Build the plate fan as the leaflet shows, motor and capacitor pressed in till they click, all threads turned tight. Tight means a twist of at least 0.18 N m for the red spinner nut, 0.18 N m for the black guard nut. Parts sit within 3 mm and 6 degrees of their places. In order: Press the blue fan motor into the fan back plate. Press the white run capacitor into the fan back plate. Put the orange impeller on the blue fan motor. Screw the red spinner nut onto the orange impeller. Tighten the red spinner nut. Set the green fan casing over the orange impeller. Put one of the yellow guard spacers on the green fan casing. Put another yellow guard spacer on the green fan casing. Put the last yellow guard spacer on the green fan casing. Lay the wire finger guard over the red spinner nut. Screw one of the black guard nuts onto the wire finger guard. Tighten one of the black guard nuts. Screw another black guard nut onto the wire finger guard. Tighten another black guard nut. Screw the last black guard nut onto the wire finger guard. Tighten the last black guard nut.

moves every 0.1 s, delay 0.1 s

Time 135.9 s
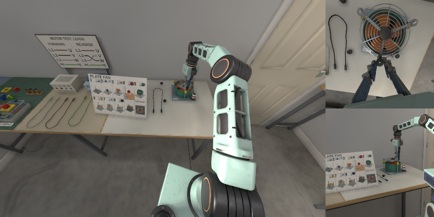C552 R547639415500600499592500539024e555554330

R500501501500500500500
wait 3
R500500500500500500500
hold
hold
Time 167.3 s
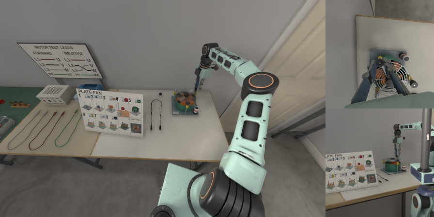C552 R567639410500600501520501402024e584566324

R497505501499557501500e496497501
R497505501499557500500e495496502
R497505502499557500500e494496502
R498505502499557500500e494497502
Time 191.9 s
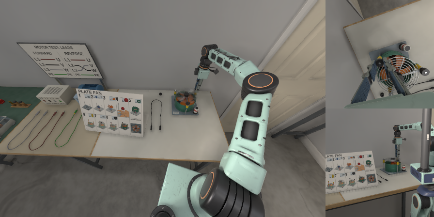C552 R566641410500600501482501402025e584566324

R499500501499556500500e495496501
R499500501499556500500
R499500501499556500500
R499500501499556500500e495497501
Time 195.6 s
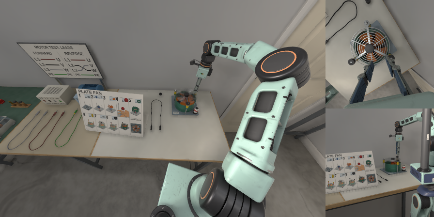C552 R560631399495600502531500595044e579543315

R481497480500458505500e514503493
R481498481499457505500
R481498483498457506500
R481499486497457505500
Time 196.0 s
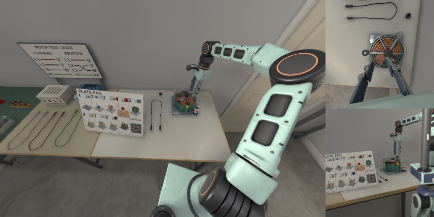C552 R552630390488599496467500594044e585543311

R480500488496457504500e496517514
R479501490496457504500e492519518
R479502492495457504500e486518519
R479502495495457503500e478517522
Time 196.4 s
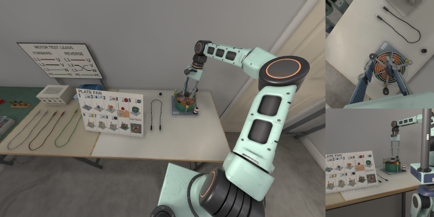C552 R543630385489598482416500555044e584549316

R478503498495457502500e473517522
R479504501495457500500e468516522
R481504503495457499500e465514520
R481504505495457499500e463513518
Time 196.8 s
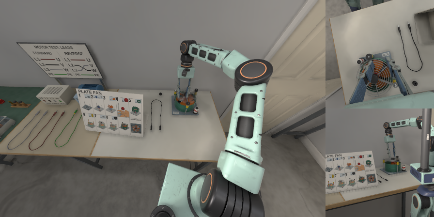C552 R533632385503596471400501493044e573557325

R481505507495457499500e463511514
R482505509496457498500e464508512
R483505510497457497500e464500508
R484506512497457496500e468497503
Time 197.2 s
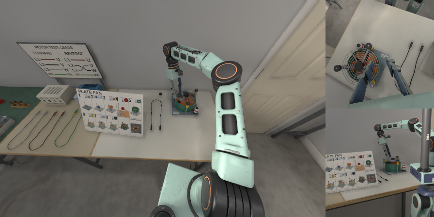C552 R525634388524593473426500433044e557561332

R484506513498457496500
R484507514499456495500
R485506515499457495500
R485506516500457495500e497494498
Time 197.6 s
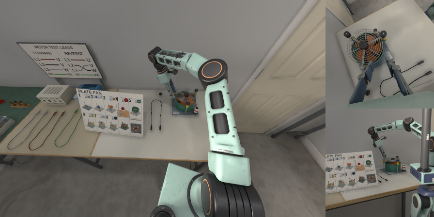C552 R518636394543590493482500402044e545560333

R486508517501457496500e505492497
R486508518502457496500e510491496
R485508518502457496500e514491495
R485509519503457497500e518491495
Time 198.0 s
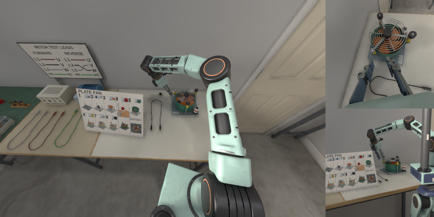C552 R512639402545586523546500411044e546557332

R485510520504457497500e523492494
R486510521504458498500e527495494
R485512522504457499500e531500495
R485514524505457499500e534506495
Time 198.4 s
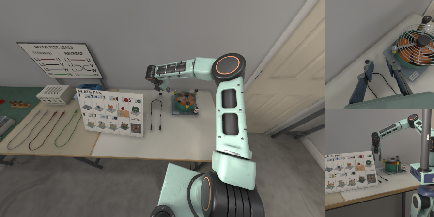C552 R505644411524582551591500458044e555554330

R485517524505459500500e532514497
R485524526504466501500
R486529527503475502500
R490529521502486502500
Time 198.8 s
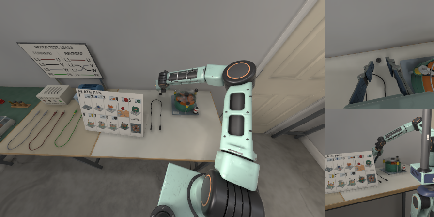C552 R498653421493579561599500513044e566559329

R496524512
R499514505
hold
hold
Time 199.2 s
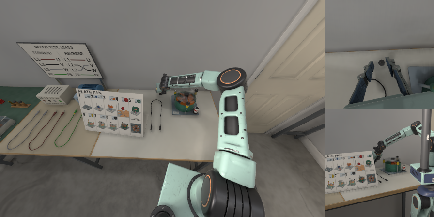C552 R496661426487578561598501520044e565567332

hold
R500512505500500499500e499512503
R500523509
R500525509
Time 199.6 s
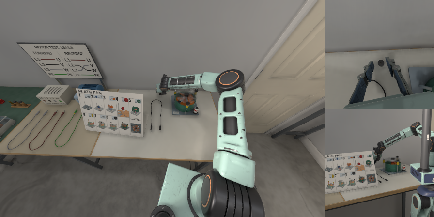C552 R496665427487578561598500520044e565570333

R500517506
R499509502
hold
hold
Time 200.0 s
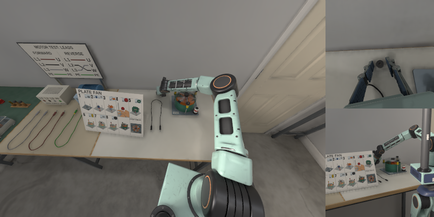C552 R496671429487578561598500520044e563576334

R500499500500500500471
hold
R500500500
hold
hold
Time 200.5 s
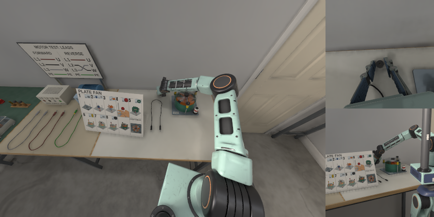C552 R496671429487578561598500520026e563575334

hold
hold
hold
R502482499
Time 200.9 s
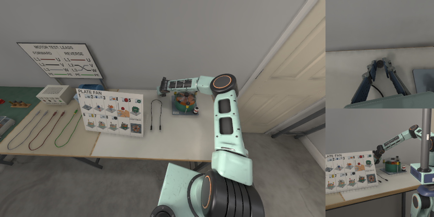C552 R496671429487578562598500520024e563575334

R505462497500501500500e510475492
R515449491500503500500e517466487
R524449485500505500500e522461481
R533452479500505500500e526459476
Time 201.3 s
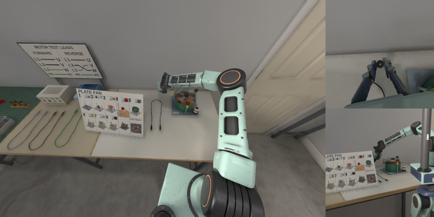C552 R499657427489578562598500518024e567566331

R539458475499506500500e529461471
R542464473499505500500e530464468
R542472473499504500500e528469467
R535483478500503500500e522478472
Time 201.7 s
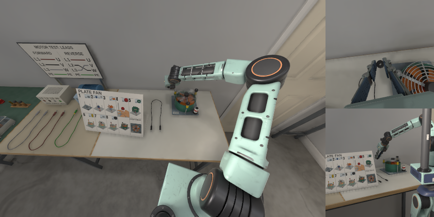C552 R515638417493577563599500510024e579549319

R525492484e515487480
R512498492
R504500498
hold
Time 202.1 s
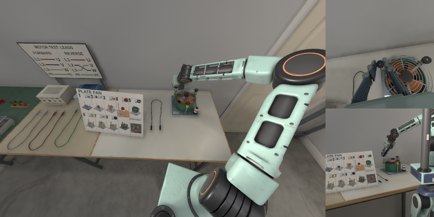C552 R526633410495577563600500508024e586542310

hold
hold
R500502500
R500505500
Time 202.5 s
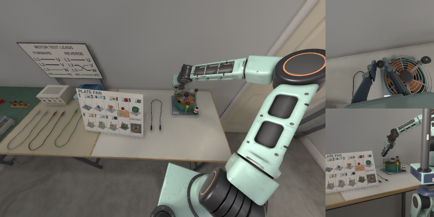C552 R526633410495577563600500508024e586542310

R500506500
R500505500
R500505500
R500506500
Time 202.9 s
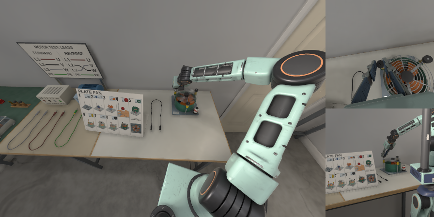C552 R526636410495577563600500508024e586543310

R500506500
R500505500
R500505500
R500505500
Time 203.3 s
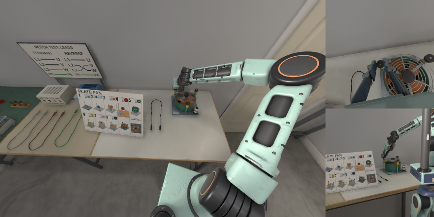C552 R526638410495577563600500508024e586544311

R500504500
hold
hold
R500501500499500500528
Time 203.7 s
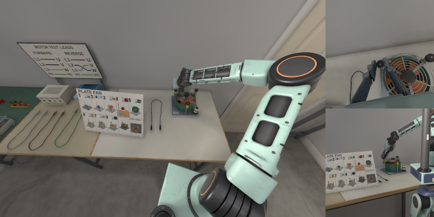C552 R526639410495577563600500508024e586545312

hold
hold
R500500500
hold
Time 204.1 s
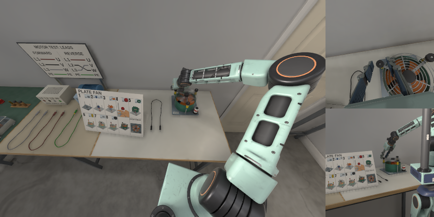C552 R526640410495578563600500508052e586545312

hold
R500499501498500499500e501504502
R501498504490498498500e501512507
R501497505481496497500e496518514
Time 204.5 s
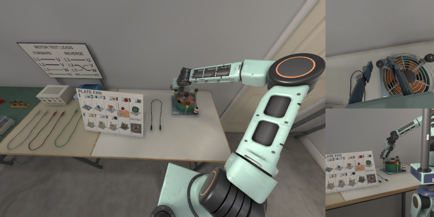C552 R527639410496580560600499508052e587546312

R499497505475494497500e486522522
R498499503472493496500e473526530
R498501501471493495500
R499502500474493495500
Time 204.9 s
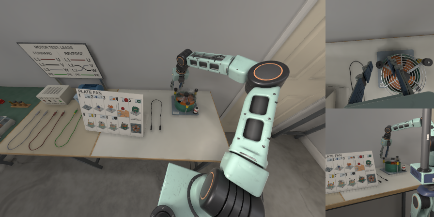C552 R526638412496597525599499517052e580556321

R500500500479494496500
R501499499488497497500
hold
hold
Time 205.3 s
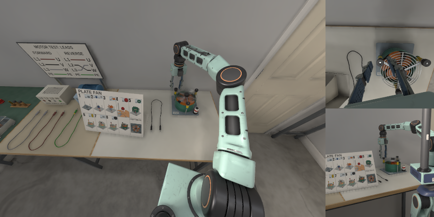C552 R526639411500600499597501524052e563565332

R501500501
hold
R500502501
R501503500500500500463
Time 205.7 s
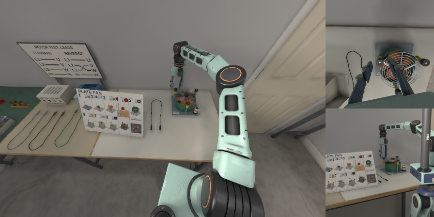C552 R526639412500600499597500524052e562565332

hold
hold
hold
hold
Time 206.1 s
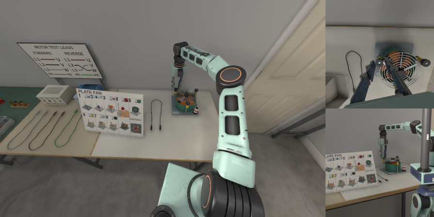C552 R526640412500600499597500524027e562566332

R501500501
hold
hold
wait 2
R501500501500525500500
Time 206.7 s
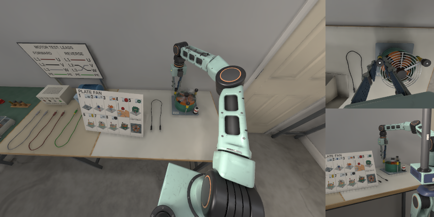C552 R526640412500600499597500524024e562566332

R501500501500549499500e499498499
R501500501500558499500
R501500501500559499500
R501501501500558499500
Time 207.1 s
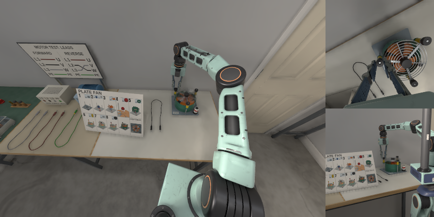C552 R526640412499600499594500466024e562565332

R501501501500558499500
R500501501499558499500e496496499
R500501501499559499500
R500501501499559499500
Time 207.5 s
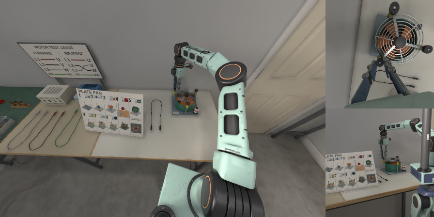C552 R526640412499600500535500406024e561561331

R500501501499558499500e495494498
R500501501499558499500
R500501501499559499500
R500501501499559499500e494496499
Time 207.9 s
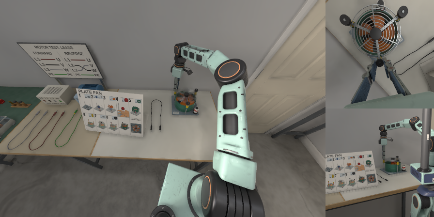C552 R526640412499600500449500414024e559558331

R500501501500558500500
R500501502500558500500
R501501502500559499500
R501501502500559499500
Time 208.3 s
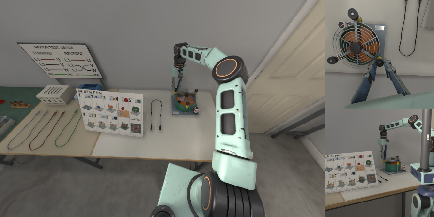C552 R526640412499600500401500484024e556555330

R501501502500559499500e493496499
R501502502500558499500
R501502502500558499500
R502502502500559499500
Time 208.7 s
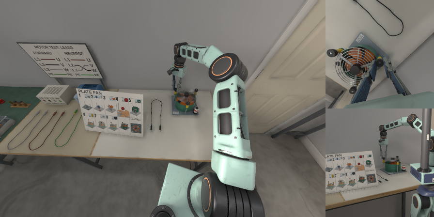C552 R526639412499600500425499566024e553553330

R502502501499559498500e490497499
R502502501499558498500
R502502501499558499500
R502502501499559499500
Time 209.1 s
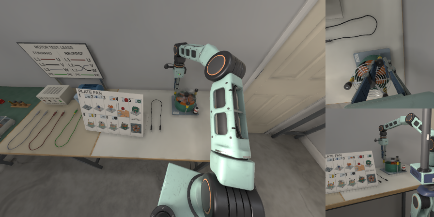C552 R526639412500600500503500600024e549551329

R502502501499558498500e491500500
R502502501499555498500
R502502500499551499500
R502502500500536499500
